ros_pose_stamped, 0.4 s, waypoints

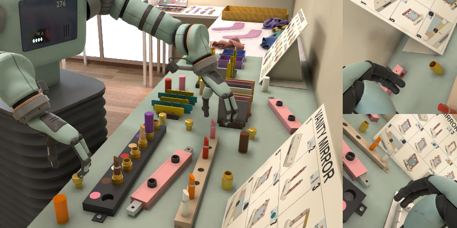R 432 -258 135, 0 0 -100, 98 20 0, 49, tips 12 8 105, 20 70 105, 5 70 106. L 571 98 136, 0 0 -100, -99 15 0, 49, tips 12 -8 105, 20 -70 105, 5 -70 105. Base. Camera 889 -613 513, -48 76 -43, 84 54 1
right_pose: {position: {x: 0.4321, y: -0.2584, z: 0.1354}, orientation: {x: -0.632, y: -0.775, z: 0.003, w: 0.000}}
right_gripper: {position: 0.0494}
right_thumb: {thumb_x: 0.0125, thumb_y: 0.0084, thumb_z: 0.1050}
right_index: {index_x: 0.0204, index_y: 0.0704, index_z: 0.1054}
right_middle: {middle_x: 0.0050, middle_y: 0.0705, middle_z: 0.1055}
left_pose: {position: {x: 0.5714, y: 0.0980, z: 0.1361}, orientation: {x: -0.651, y: 0.759, z: 0.000, w: 0.000}}
left_gripper: {position: 0.0490}
left_thumb: {thumb_x: 0.0123, thumb_y: -0.0085, thumb_z: 0.1047}
left_index: {index_x: 0.0196, index_y: -0.0705, index_z: 0.1053}
left_middle: {middle_x: 0.0049, middle_y: -0.0697, middle_z: 0.1052}
base: {forward: 0.0000, left: 0.0000, turn_left: 0.000}

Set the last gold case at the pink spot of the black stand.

right_pose: {position: {x: 0.4981, y: -0.1215, z: 0.1206}, orientation: {x: -0.635, y: -0.772, z: 0.000, w: 0.000}}
right_gripper: {position: 0.0496}
right_thumb: {thumb_x: 0.0125, thumb_y: 0.0087, thumb_z: 0.1050}
right_index: {index_x: 0.0204, index_y: 0.0706, index_z: 0.1054}
right_middle: {middle_x: 0.0050, middle_y: 0.0706, middle_z: 0.1055}
left_pose: {position: {x: 0.6154, y: 0.1895, z: 0.0931}, orientation: {x: -0.634, y: 0.773, z: -0.001, w: 0.000}}
left_gripper: {position: 0.0488}
left_thumb: {thumb_x: 0.0124, thumb_y: -0.0087, thumb_z: 0.1047}
left_index: {index_x: 0.0196, index_y: -0.0704, index_z: 0.1053}
left_middle: {middle_x: 0.0049, middle_y: -0.0698, middle_z: 0.1052}
base: {forward: 0.0000, left: 0.0002, turn_left: 0.000}
